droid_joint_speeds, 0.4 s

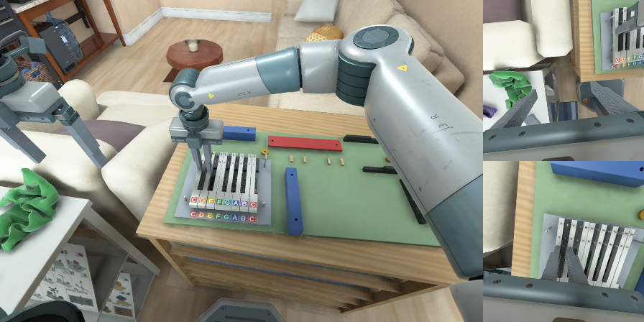R joints 95 -5 -105 86 -84 74 -91, 534 160 65, 0 0 -100, 1 -100 0, 18. L joints 114 78 -95 133 -74 100 -124, 395 400 236, 0 0 -100, 0 -100 0, 128. Torso joints 666. Base. Camera 132 10 587, 64 6 -77, 9 -100 0

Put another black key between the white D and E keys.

[0.08, 0.24, -0.03, 0.30, 0.00, -0.04, 0.04, 0.86, 0.00, 0.00, 0.00, 0.00, 0.00, 0.00, 0.00, 0.00, 0.002, 0.000, 0.000, 0.000]
